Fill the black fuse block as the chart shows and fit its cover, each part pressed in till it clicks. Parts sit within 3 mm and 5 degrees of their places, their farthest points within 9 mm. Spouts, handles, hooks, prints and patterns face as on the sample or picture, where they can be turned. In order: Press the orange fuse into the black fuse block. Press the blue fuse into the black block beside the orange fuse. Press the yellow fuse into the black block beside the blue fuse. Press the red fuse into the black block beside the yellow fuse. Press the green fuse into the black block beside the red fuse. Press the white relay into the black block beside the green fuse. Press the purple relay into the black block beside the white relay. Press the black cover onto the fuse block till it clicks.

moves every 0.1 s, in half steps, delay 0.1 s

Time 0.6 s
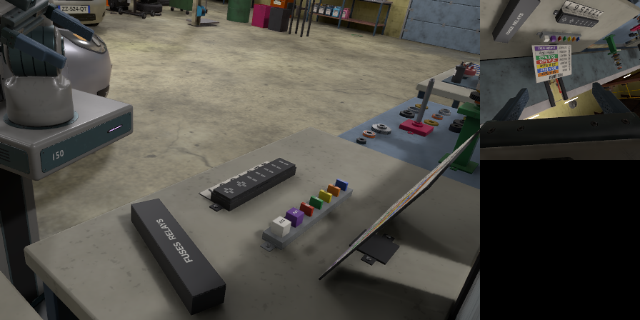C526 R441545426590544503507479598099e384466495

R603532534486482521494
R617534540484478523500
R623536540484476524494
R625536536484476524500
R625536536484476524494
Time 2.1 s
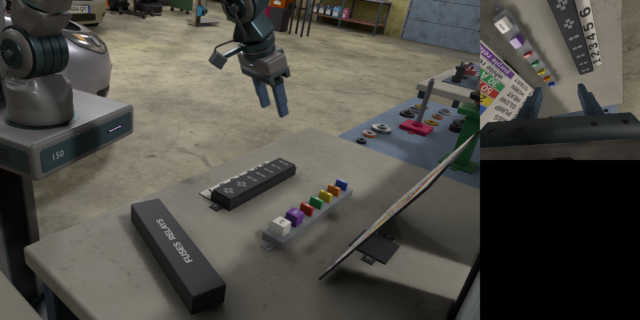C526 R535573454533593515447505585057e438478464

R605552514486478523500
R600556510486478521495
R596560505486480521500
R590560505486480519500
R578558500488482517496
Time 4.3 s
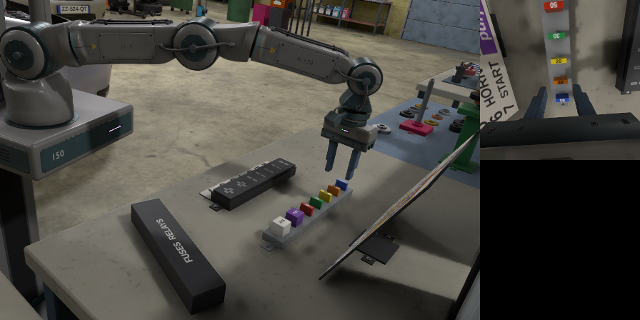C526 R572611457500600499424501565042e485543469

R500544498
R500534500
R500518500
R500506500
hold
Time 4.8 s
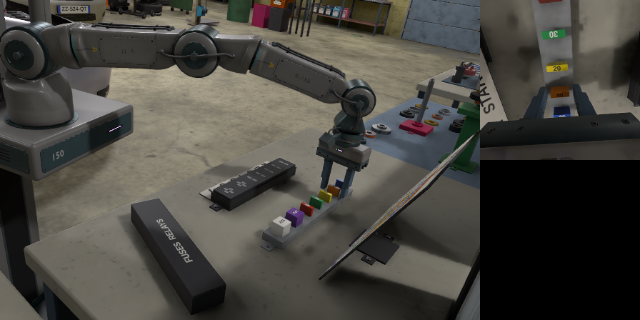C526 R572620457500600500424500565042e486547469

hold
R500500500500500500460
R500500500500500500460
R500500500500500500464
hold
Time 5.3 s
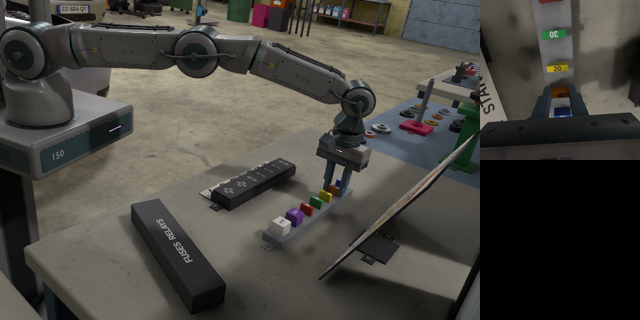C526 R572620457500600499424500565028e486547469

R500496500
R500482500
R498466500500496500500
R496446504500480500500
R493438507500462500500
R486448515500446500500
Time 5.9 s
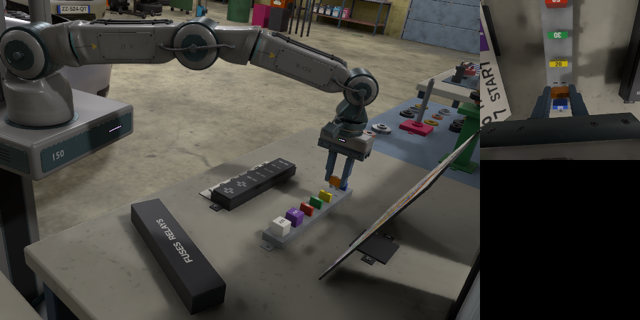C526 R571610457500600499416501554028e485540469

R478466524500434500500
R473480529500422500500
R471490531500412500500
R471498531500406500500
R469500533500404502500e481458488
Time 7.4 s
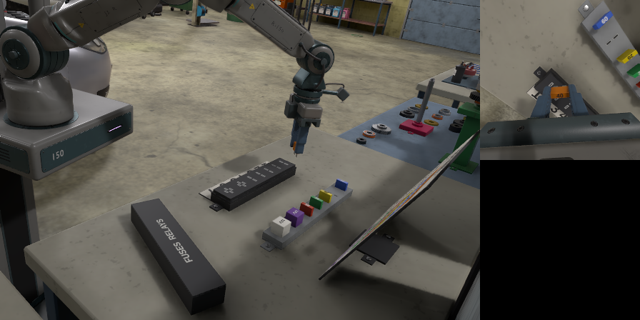C526 R549605481499600499527499404028e472510465

R475518526500424502500
R482530518500438502500
R491528511500458500500
R496520504500476500500
R500508500500488500500
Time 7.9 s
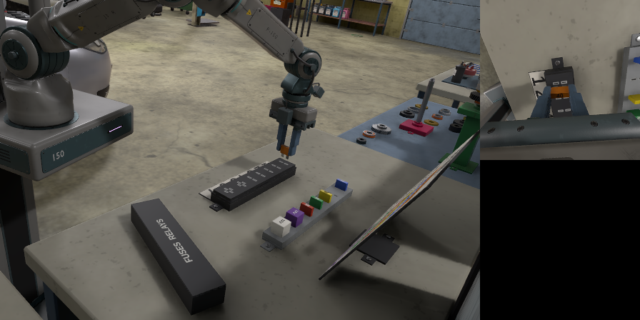C526 R544611487499600499575500434028e471511461

hold
hold
hold
R500508498
R500516498
R500518500
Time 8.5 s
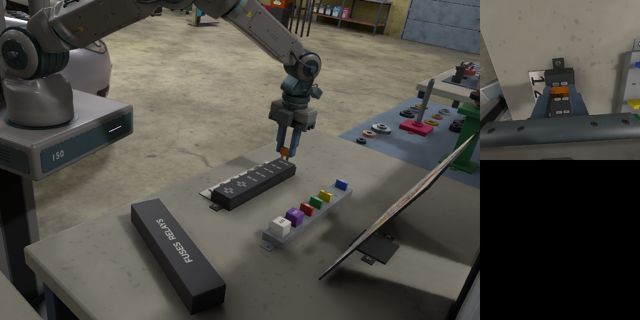C526 R545611486499600499576500435028e471512461

R500516500
R500514500
R500514500
R500516500
R500516500
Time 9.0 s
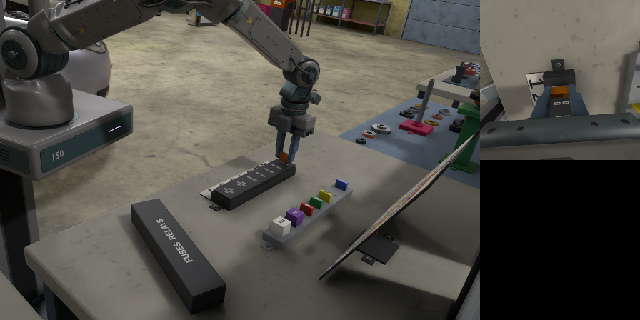C526 R545615486499600499576500435028e473513461

R500518500
R500520500
R500520500
R500516500
R500518500
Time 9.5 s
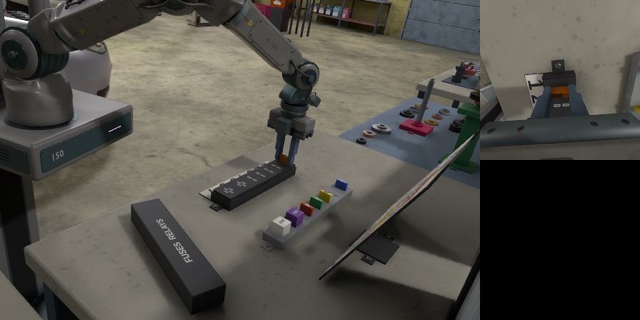C526 R545616486499600499576500435028e473514461

R500520500
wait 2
R500510500
R500502500
R500500500
R500498500500500500510
hold
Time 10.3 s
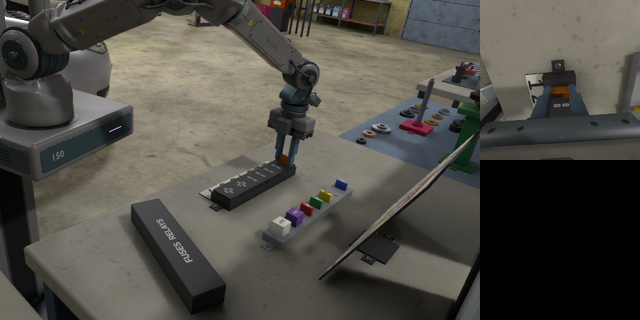C526 R545616486499600499576500435033e473514461

R500496500
R500484500
R502468498
R509452495
R515448489500504498497
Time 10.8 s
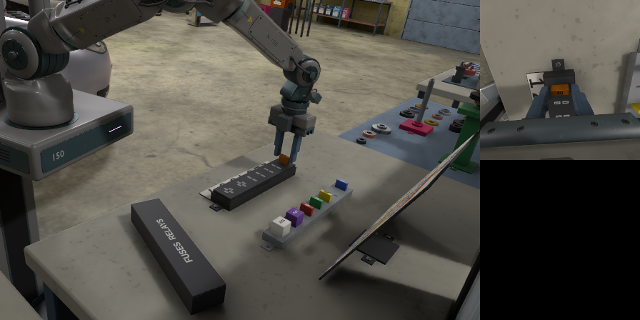C526 R545612486499600499576500435038e471511461

R523464486501520494500
R530484481501538488500
R540498478502554484500
R547502472502566480495
R553504469502574478500
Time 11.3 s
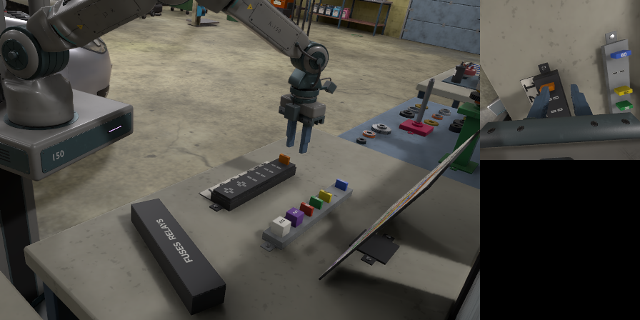C526 R553605482508600499552494415030e471510463

R554504465500578476500e508504521
R554502465500578476500
R552502465502578476495
R552502465502578476500
R550502467502576478500
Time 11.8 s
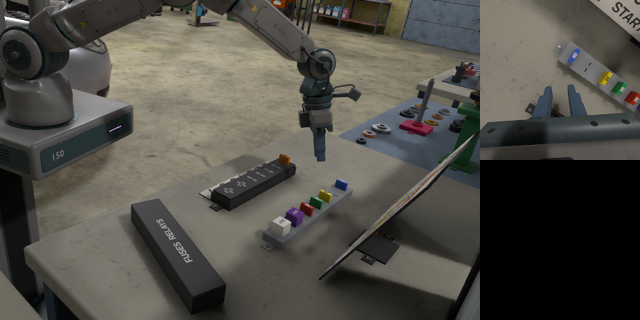C526 R567606473525596488483492402025e474512471

R543504468500568480500
R537506473500556482500
R530514479501538488500
R526522482501522492497
R517538488500510496497
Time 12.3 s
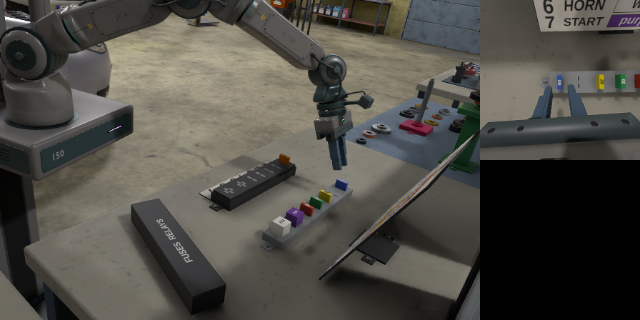C526 R577609466529592475437499422023e479521478

R509546493
R502544498
R500534498
R500520500
hold
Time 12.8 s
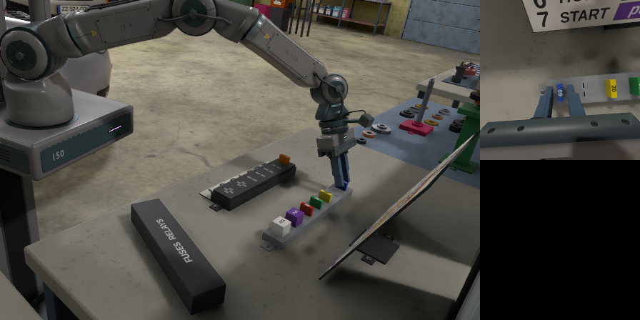C526 R579619464530592474435500424022e482528478

hold
hold
hold
R500500500500500500478
hold
hold
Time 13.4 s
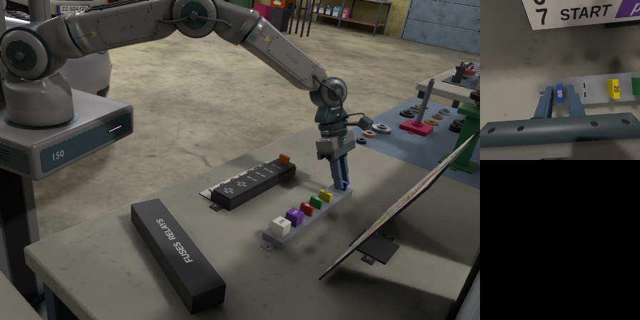C526 R579619464530592474435500424008e482528478

hold
R498496500
R498482500
R498464500
R494442501
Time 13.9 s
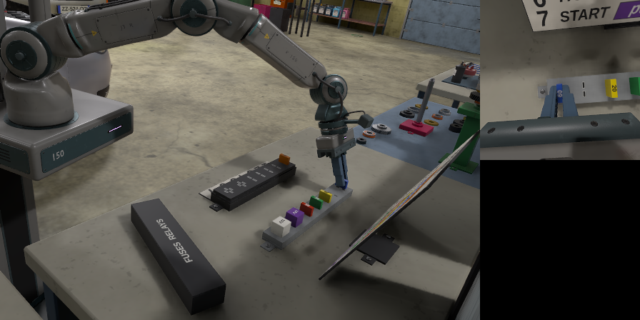C526 R579616464530592474435500424008e481525478

R483430506
R456442518
R429468529
R408488535e450416519
R400498538e447422525
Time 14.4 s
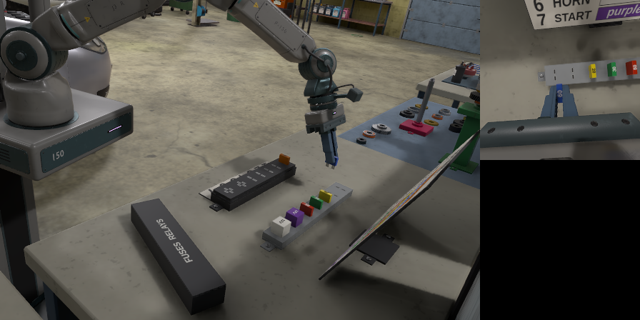C526 R566604470530592474435500424008e471506481

R396500540e445428531
R398502540e448438533
R414510534e461458530
R435520524e475478526
R462530514e494496520
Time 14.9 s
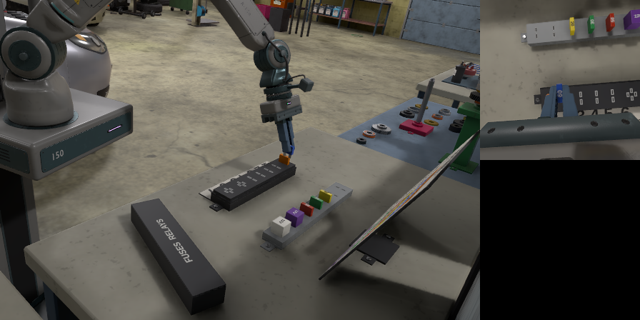C526 R542606479530592474435500424008e459492489

R483532508e507508515
R496522502e509508507
Re504504502
hold
R498500500
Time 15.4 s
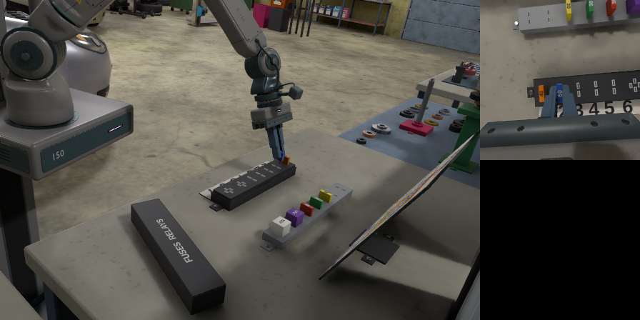C526 R540610479530592474435500424008e460494491

hold
R500508500
R500514500
R500518500
R500518500
R498516500
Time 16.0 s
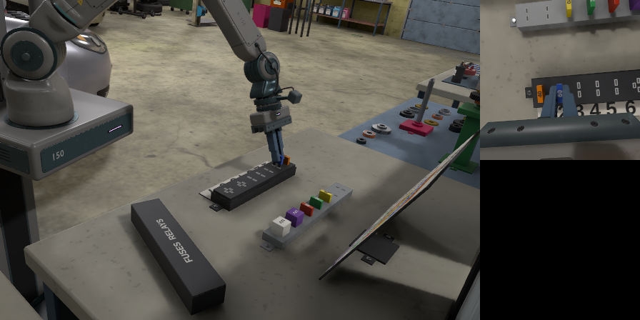C526 R540613480530592474435500424008e461495492

R500516500
R500516500
R500516500
R500518500
R500520500
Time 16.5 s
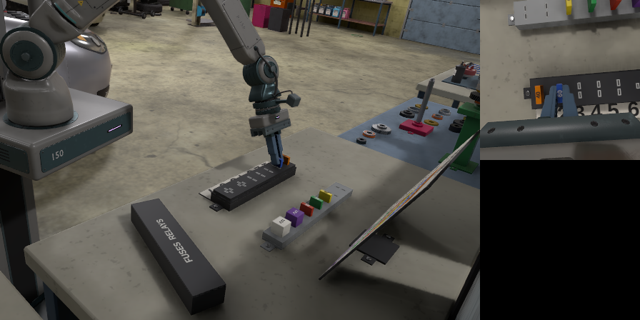C526 R540615479530592474435500424008e462496493

R500516500
R500518500
R500520500
R500522500
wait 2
R500512500
R500504500
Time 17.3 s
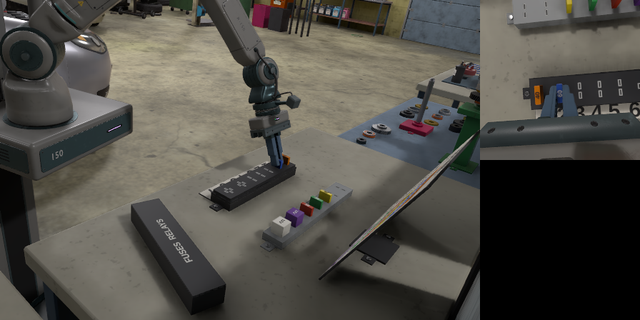C526 R540616479530592474435500424008e463497493

R500500500
R500498500500500500511
hold
hold
hold
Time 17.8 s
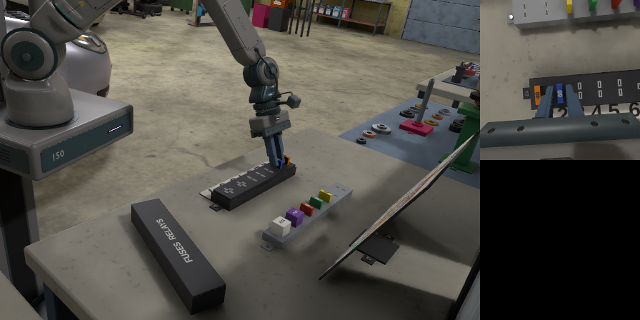C526 R540616479530592474435500424019e463496493

R500498500
R500484500
R500468500
R505454492
R512448483502502500503
R518462476506518501500e497494468
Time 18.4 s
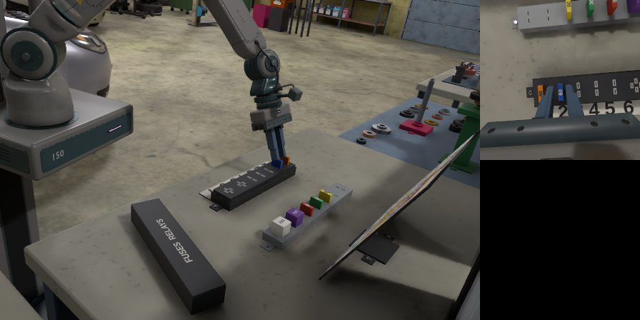C526 R541608479530592474435500424019e459492489

R523484470510538501504
R528502463516558502500
R532504457520570502504
R535504453522574502500
R537506451522576500504
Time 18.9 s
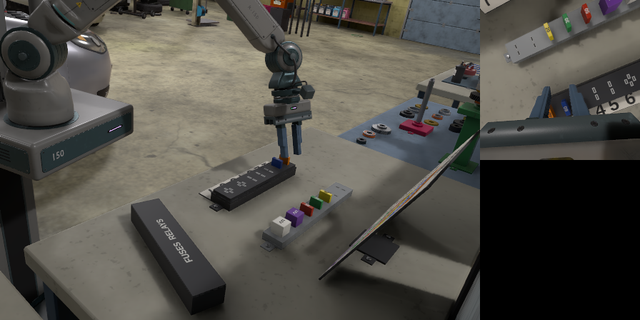C526 R548605469517595476408506460030e466500483

R537506451522578500500
R539506454522578500504
R539504454522578500500
R538506458522574502503
R534506461520566502500
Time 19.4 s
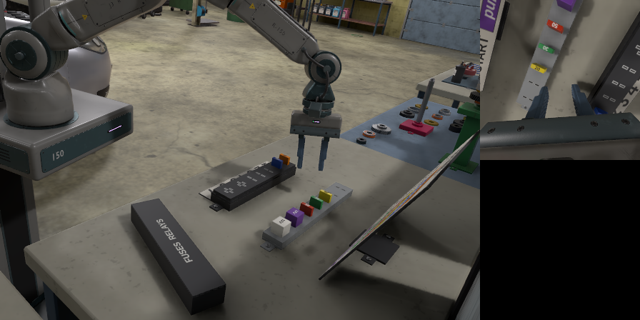C526 R558607457503599489405506532041e476516474

R530508465516556500500
R525512472510538499500
R520522478506520501500
R513538487502508500500
R507546491
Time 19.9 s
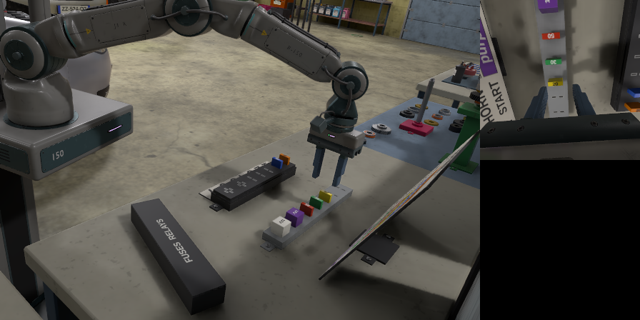C526 R565611449499600499424500565041e482531468

R502542496
R502534498
R500522500
hold
hold
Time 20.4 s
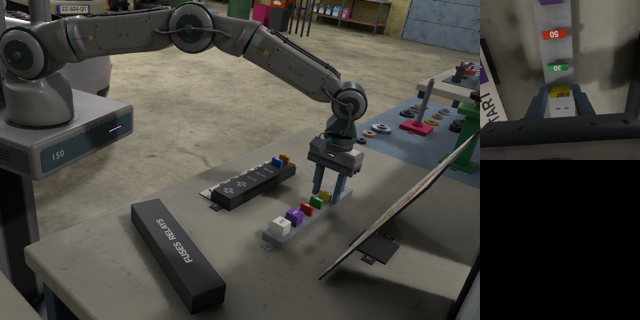C526 R565620449499600499424500565041e483535467

hold
R500500500500500500460
hold
hold
hold
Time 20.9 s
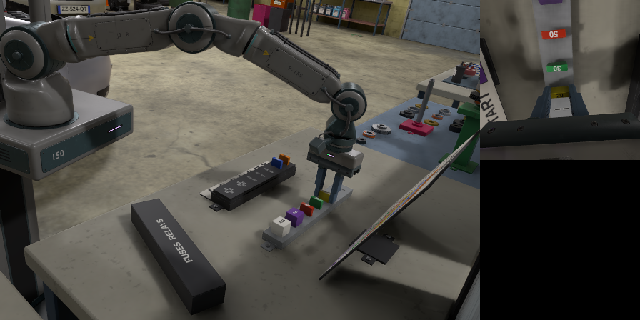C526 R565620449500600499424500565028e483535467

R500496500
R500482500
R500464500500496500500
R496446502500480500500
R491436505500462500500
R483446512502446500500
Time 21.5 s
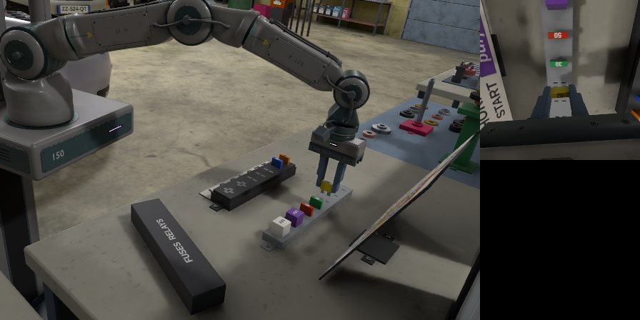C526 R564609449500600499415501553028e481528467

R474466520502434500500e477444494
R469484525500420500500e475446491
R467492527500410500500
R465498527500406500500
R465498529500404500500
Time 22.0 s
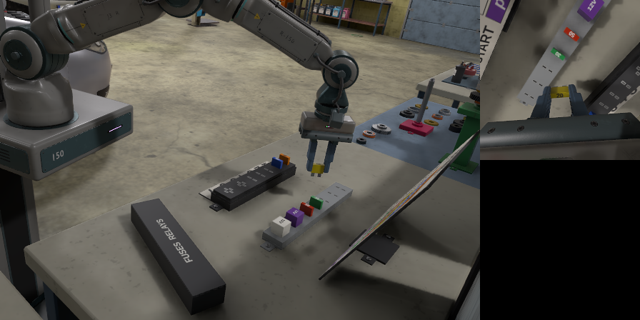C526 R558605455500600500400500491028e476517466

R463500529500402500500
R465500529500402500500
R465500527500404502500
R465500527500404502500
R463500529500404500500
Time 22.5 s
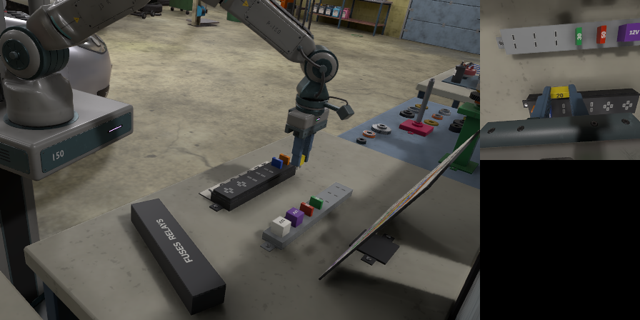C526 R547605463500600500451500413028e468506462

R463498529500402500500e478478478
R463500529500402500500e478482476
R465500527500404500500e480484478
R467502527500408500500e484488480
R469506525498416500500e488492481
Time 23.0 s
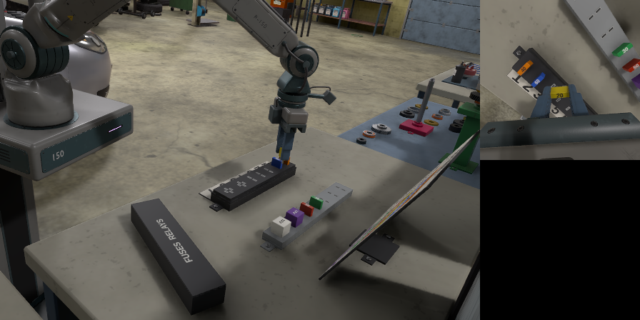C526 R538605470501600500536500407028e463501457

R474522520498428502500e496502483
R481534514500442502500
R489532507502458500500
R496522502500474500500
R498510500500488500500
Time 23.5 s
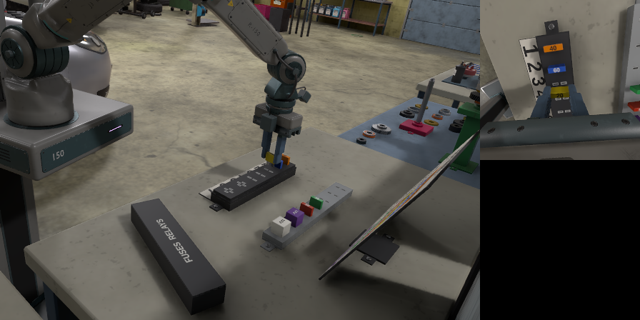C526 R534611473500600500575500434028e463503453

hold
hold
R500500500
hold
R500506500
R498510500
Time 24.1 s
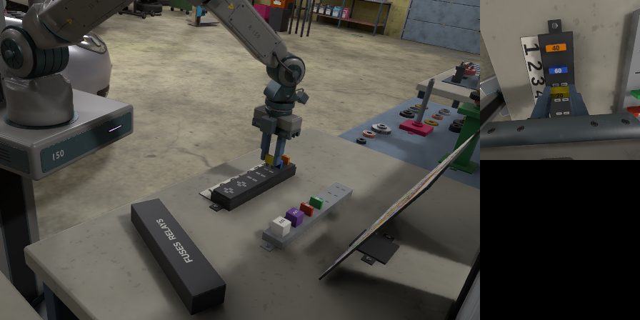C526 R534612474500600500576500435028e463504453

R498514500
R500516500
R500516498
R500516500
R500516500
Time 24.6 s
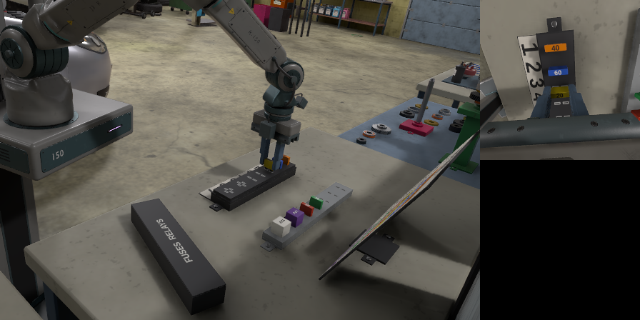C526 R534615474500600500576500435028e465505453

R500516500
R500520500
R500520500
R500516500
R500518500
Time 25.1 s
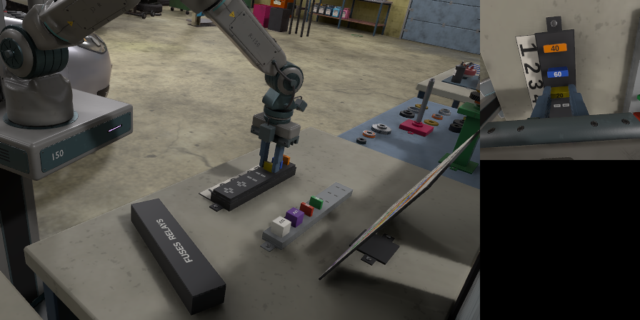C526 R534616473500600500576500435028e465506453

R500520500
R500522500
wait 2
R500512500
R500504500
R500500500500500500500
R500498500500500500510
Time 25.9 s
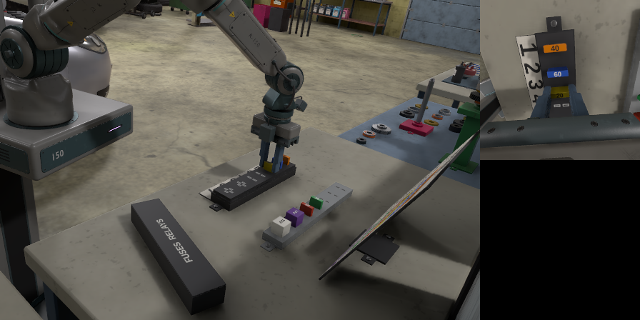C526 R534616473500600500576500435028e465506453

hold
hold
hold
R500496500
R500484500
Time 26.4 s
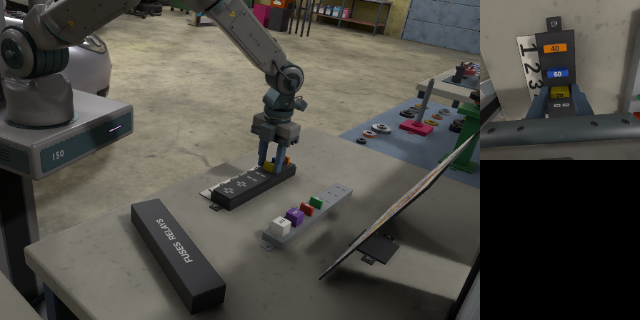C526 R534616474500600500576500435038e465506453

R500470498
R503454490
R506448480500502498497
R513462471501518494500
R517484466501538490500
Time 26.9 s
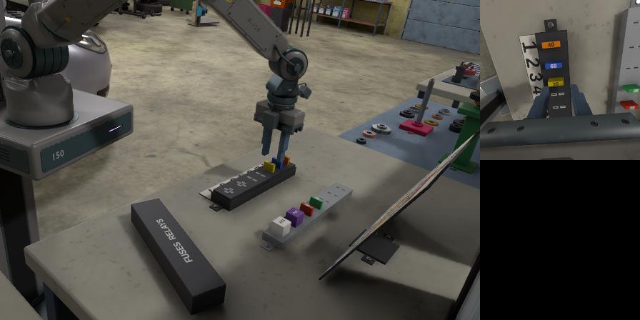C526 R535606470502600500573499432035e461501452

R522498456501558486500
R527502446502570482495
R528504438502574480500
R530504437502576478500
R531502435500578478500
